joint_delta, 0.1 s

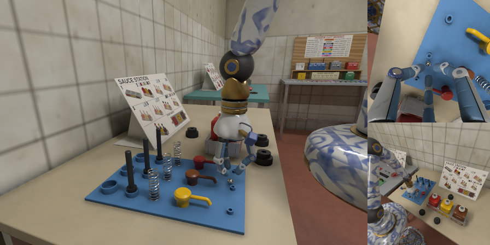R joints -23 31 -14 131 21 20 -10, 395 59 55, 0 0 -100, 100 0 0, 21, tips 0 -18 146, 16 9 146, -16 9 146. Torso joints 568. Base. Camera 346 524 314, 34 -90 -29, -94 -35 -2

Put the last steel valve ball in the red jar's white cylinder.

R524537530498517461485500i500500500m500500500 B500500500
